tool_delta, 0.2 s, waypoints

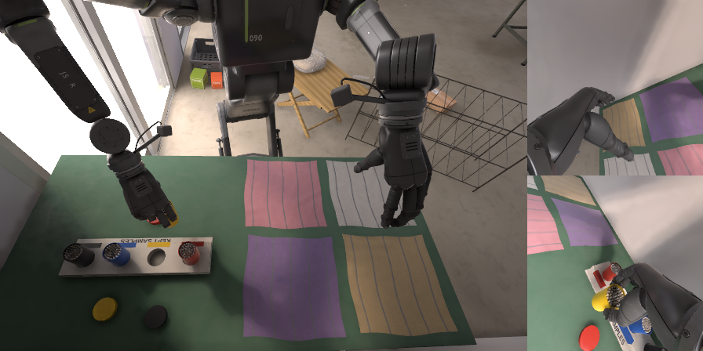R -214 587 269, 0 100 1, 59 1 -81, 37, tips 14 17 124, 24 70 126, 6 68 126, -10 43 56, -22 42 51. L 228 394 229, 0 100 0, -26 0 97, 96, tips 15 12 123, 21 -106 124, 4 -106 125, -13 -107 122, -28 -104 102. Base. Camera 1529, 5 83 55, 100 -6 0

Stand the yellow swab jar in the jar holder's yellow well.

R466523498500499518485t501514498i500493498m500493498r500500500l500500500 L500500500
